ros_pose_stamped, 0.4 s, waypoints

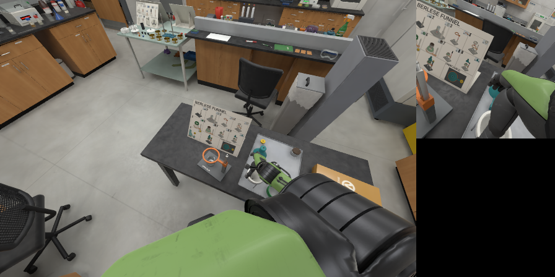R 326 -349 196, 14 17 -97, 72 -69 -2, 96, tips 15 -23 117, 21 115 119, 4 116 120, -12 116 116. Base. Camera 117 -26 912, 53 -20 -83, -35 -94 0
pose: {position: {x: 0.3258, y: -0.3495, z: 0.1963}, orientation: {x: -0.915, y: -0.388, z: -0.100, w: 0.052}}
gripper: {position: 0.0960}
thumb: {thumb_x: 0.0147, thumb_y: -0.0233, thumb_z: 0.1169}
index: {index_x: 0.0213, index_y: 0.1149, index_z: 0.1191}
middle: {middle_x: 0.0038, middle_y: 0.1156, middle_z: 0.1202}
ring: {ring_x: -0.0121, ring_y: 0.1163, ring_z: 0.1164}
base: {forward: 0.0000, left: 0.0000, turn_left: 0.000}

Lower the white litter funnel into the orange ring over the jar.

pose: {position: {x: 0.2870, y: -0.3917, z: 0.1433}, orientation: {x: -0.883, y: -0.464, z: -0.065, w: 0.034}}
thumb: {thumb_x: 0.0147, thumb_y: -0.0210, thumb_z: 0.1177}
index: {index_x: 0.0208, index_y: 0.1151, index_z: 0.1192}
middle: {middle_x: 0.0043, middle_y: 0.1157, middle_z: 0.1202}
ring: {ring_x: -0.0121, ring_y: 0.1163, ring_z: 0.1165}
base: {forward: 0.0001, left: 0.0000, turn_left: 0.000}
